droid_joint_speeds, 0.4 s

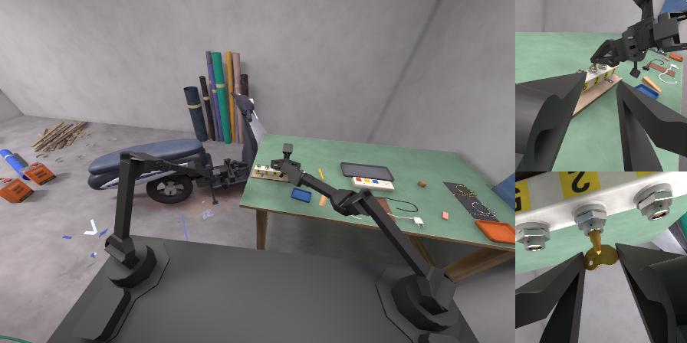R joints 45 61 36 -50 52 70, 640 -58 896, 81 -4 -58, 6 100 1, 26. L joints 20 33 105 127 58 33, 540 143 947, 45 -89 -6, -89 -45 0, 26. Camera -124 10 1514, 74 8 -66, 11 -99 0

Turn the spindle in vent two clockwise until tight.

[0.07, 0.03, 0.14, -0.57, -0.02, 0.55, 0.66, 0.00, 0.00, 0.00, 0.00, 0.00, 0.00, 0.60]
